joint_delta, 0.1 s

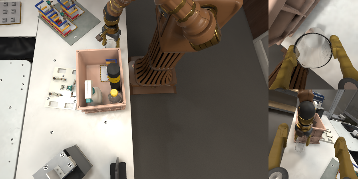R joints 136 53 31 125 49 -33 41, 407 -85 302, 15 98 -12, 99 -15 3, 100. L joints 133 -1 27 112 122 35 131, 420 122 88, 9 15 -99, 87 -50 0, 69. Torso joints 378. Camera 381 576 786, -11 -26 -96, -99 6 9

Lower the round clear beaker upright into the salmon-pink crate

R501500500500500500500500 L546538532509532556464490
